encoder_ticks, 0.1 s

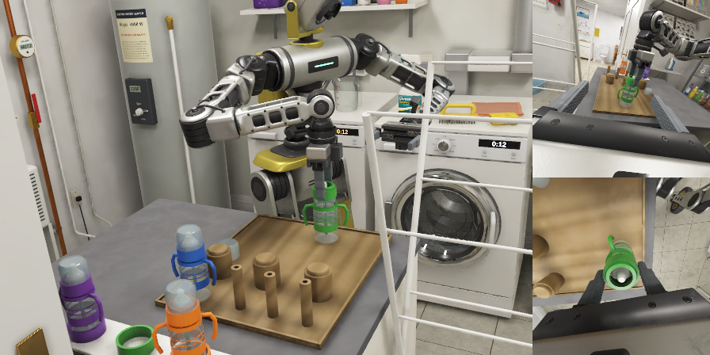R joints 62 61 -61 116 -100 99 -161, 390 -267 146, 0 0 -100, -53 85 0, 57. L joints 41 51 -73 122 0 5 -127, 376 -17 196, 31 -95 -1, -95 -31 0, 110. Torso joints 474. Base. Camera 1315 -1096 655, -76 54 -36, 60 79 -8
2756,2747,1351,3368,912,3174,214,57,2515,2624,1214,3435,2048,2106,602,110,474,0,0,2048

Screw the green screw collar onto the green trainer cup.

2749,2747,1348,3367,905,3167,212,47,2515,2624,1214,3435,2048,2106,602,109,474,0,0,2048
